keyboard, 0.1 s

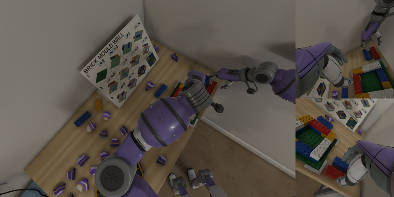R 365 681 336, -1 100 0, -82 0 57, 49, tips 15 15 124, 24 78 125, 7 79 125, -10 40 66. L 178 533 246, 3 100 9, -35 10 -93, 47, tips 15 -16 124, 24 -77 125, 6 -78 125, -10 -40 66. Base. Camera 769, -2 94 35, 100 2 0

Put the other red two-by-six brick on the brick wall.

R> f12 w4 L> a24 r11 s9 i1 q3
